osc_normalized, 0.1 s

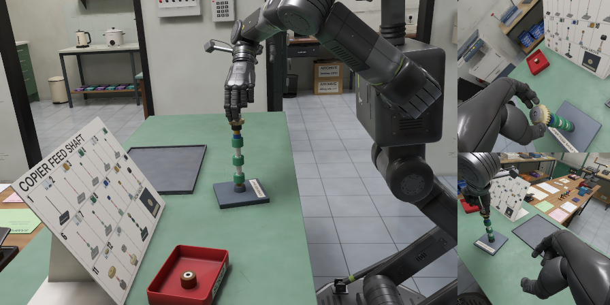R 377 -194 337, -17 39 -91, 92 40 0, 26, tips 15 18 124, 15 75 125, 6 44 74, -10 40 66, -21 39 59. L 452 128 242, 0 0 -100, -15 -99 0, 35, tips 15 -22 124, 24 -72 125, 6 -72 125, -10 -40 66, -21 -39 59. Base. Camera 364 1199 540, 10 -93 -35, -99 -8 -6

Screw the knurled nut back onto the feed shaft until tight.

[0.000, 0.000, 0.000, 0.000, 0.000, 0.000, 0.45, 0.000, 0.000, 0.000, 0.000, 0.000, 0.000, 0.000, 0.000, 0.000, 0.000, 0.000, 0.000, 0.000, 0.000, 0.000, 0.000, 0.000, 0.000, 0.000, 0.000, 0.000, 0.44, 0.000, -0.006, 0.000, 0.000, 0.006, 0.000, 0.000, 0.013, 0.000, 0.000, 0.000, 0.000, 0.000, 0.000, 0.000, 0.000, 0.000, 0.000]
